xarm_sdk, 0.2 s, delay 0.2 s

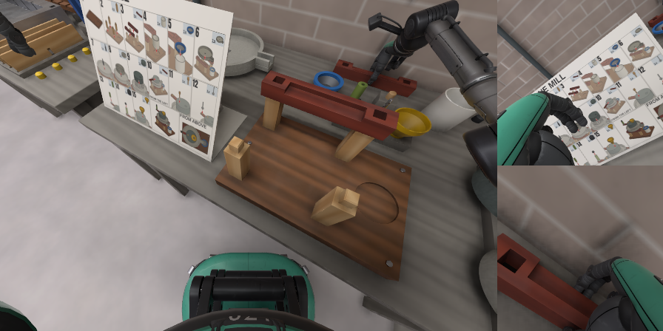R 773 -436 21, 1 -1 -100, 87 -49 1, 38, tips 15 20 124, 24 73 125, 6 73 125, -10 40 64, -21 39 58. L 444 329 256, 23 -10 -97, -88 41 -26, 50, tips 15 -14 124, 24 -79 126, 6 -79 126, -10 -40 66, -21 -39 59. Base. Head 0 42. Camera 221 0 383, 48 0 -88, 0 -100 0
right.set_servo_cartesian([773.2, -435.8, 21.3, 179.3, 0.1, 60.8])
right.set_gripper_position(339)
right.move_thumb(15.1, 19.8, 124.2)
right.move_index(23.6, 73.1, 125.3)
right.move_middle(6.2, 73.2, 125.0)
right.move_ring(-9.9, 40.2, 64.3)
right.move_little(-21.5, 39.1, 57.9)
left.set_servo_cartesian([444.3, 329.1, 255.7, -165.2, 0.2, -114.8])
left.set_gripper_position(444)
left.move_thumb(14.9, -14.0, 124.5)
left.move_index(24.1, -79.2, 125.7)
left.move_middle(6.0, -79.1, 125.6)
left.move_ring(-10.0, -40.2, 65.7)
left.move_little(-21.3, -38.6, 59.3)
base.move(0.0, 0.0, 0.0)
head.move(0.0, 42.1)

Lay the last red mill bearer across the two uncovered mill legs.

right.set_servo_cartesian([767.8, -435.9, 47.1, 179.3, 0.1, 60.7])
right.set_gripper_position(201)
right.move_thumb(20.1, 63.1, 107.1)
right.move_index(21.6, 50.0, 118.2)
right.move_middle(5.1, 51.1, 117.0)
right.move_ring(-9.8, 40.1, 59.8)
right.move_little(-20.4, 40.0, 54.4)
left.set_servo_cartesian([444.3, 329.2, 255.7, -165.2, 0.2, -114.8])
left.set_gripper_position(445)
left.move_thumb(14.6, -14.2, 124.5)
left.move_middle(6.0, -79.0, 125.5)
left.move_ring(-10.1, -40.4, 65.6)
left.move_little(-21.0, -38.7, 59.3)
head.move(0.1, 42.1)
